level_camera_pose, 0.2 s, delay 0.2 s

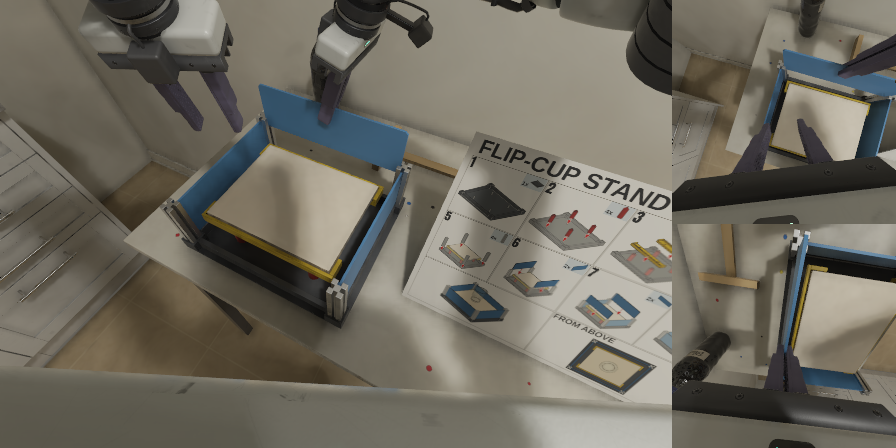R -16 342 473, -26 96 14, -47 0 -88, 3. L -178 283 375, 2 96 29, 100 0 -5, 50. Base. Head 3 56. Camera 1332, 0 83 56, 100 0 0
R496586368474596514453500412003 L456571344502596529600500495050 B500500500 E500500

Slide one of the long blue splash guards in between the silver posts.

R496597369474595514453500412000
